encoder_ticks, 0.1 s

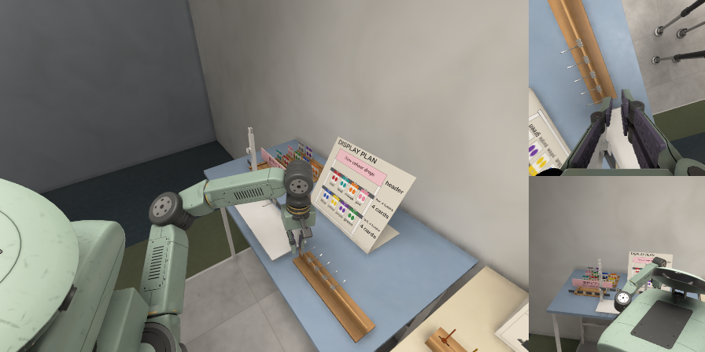R joints -92 107 69 103 66 105 73, 582 269 149, -1 -3 -100, -100 -1 1, 14. Torso joints 600. Base. Camera 449 -167 747, 9 80 -60, 98 -16 -7
998,3268,2837,3216,2802,3247,2873,14,600,0,0,2048

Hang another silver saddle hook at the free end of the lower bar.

1073,3278,2879,3178,2794,3245,3059,14,600,0,0,2048
